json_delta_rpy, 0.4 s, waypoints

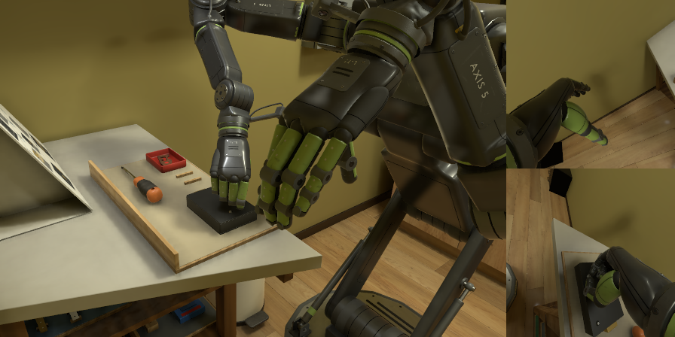R 418 -97 32, 1 1 -100, 59 81 1, 0, tips 17 37 107, 19 56 108, 7 44 74, -10 40 66, -22 39 59. L 558 226 265, 0 0 -100, -100 0 0, 96, tips 15 12 123, 21 -106 124, 4 -106 125, -13 -107 122, -28 -104 102. Base. Camera 833 482 470, -55 -71 -44, -80 60 2

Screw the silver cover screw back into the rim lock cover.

{"right": {"position": {"x": -0.4, "y": -1.3, "z": -1.5}, "rotation": {"roll": 0.0, "pitch": 0.1, "yaw": -4.7}, "thumb": {"thumb_x": 1.0, "thumb_y": 3.0, "thumb_z": -2.0}, "index": {"index_x": 1.5, "index_y": -5.2, "index_z": -2.9}, "middle": {"middle_x": 0.0, "middle_y": 0.1, "middle_z": -2.9}, "ring": {"ring_x": 0.0, "ring_y": 0.7, "ring_z": -3.5}, "little": {"little_x": 1.0, "little_y": 0.0, "little_z": -2.0}}, "left": {"position": {"x": 0.1, "y": -0.1, "z": -0.1}}, "base": {"forward": 0.0, "left": -0.3, "turn_left": 0.0}}
